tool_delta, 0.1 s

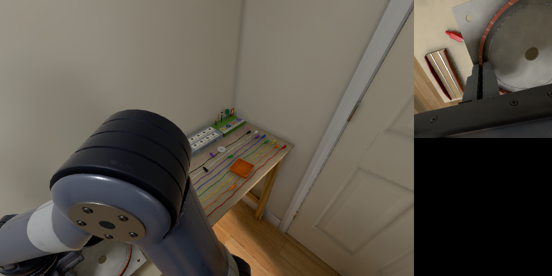R -338 558 140, -1 100 0, 72 1 70, 4. Base. Camera 1428, 0 62 79, 100 0 0

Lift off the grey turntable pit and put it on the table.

R459503520500499500496 B500500500
